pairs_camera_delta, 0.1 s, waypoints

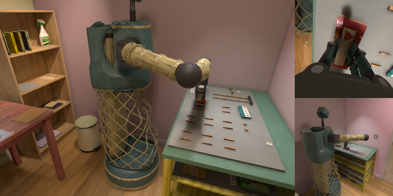R 383 -23 1320, 0 90 43, 94 14 -30, 31. Base. Camera 632, 0 -90 -43

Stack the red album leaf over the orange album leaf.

position x=+0 y=+2 z=+2 rotation rx=+0.0 ry=+0.2 rz=-0.1 grip=-10 | base forward=+0 left=+0 turn_left=+0.0
